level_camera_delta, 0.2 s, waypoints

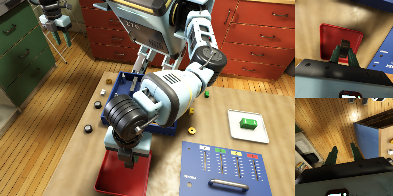R -372 471 731, 1 100 0, 96 -1 -27, 42. L -39 515 214, -1 100 1, 98 1 -18, 25. Base. Camera 1420, 2 76 65, 100 -2 0

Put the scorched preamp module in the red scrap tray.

R500500500500500500500 L498543500499500499476 B500500500
